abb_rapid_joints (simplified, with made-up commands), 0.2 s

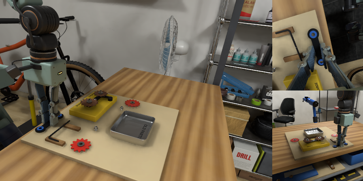R joints 11 21 11 118 -6 42 -87, 444 -15 34, 0 0 -100, -100 0 0, 17. Torso joints 324. Base. Camera 825 -412 372, -26 88 -41, 94 33 10
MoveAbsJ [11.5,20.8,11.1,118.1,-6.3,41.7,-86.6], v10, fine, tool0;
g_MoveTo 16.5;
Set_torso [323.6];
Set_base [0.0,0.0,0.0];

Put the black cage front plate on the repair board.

MoveAbsJ [11.5,20.8,11.1,118.2,-6.3,41.6,-86.6], v10, fine, tool0;
g_MoveTo 26.8;
Set_base [-0.1,0.0,0.0];
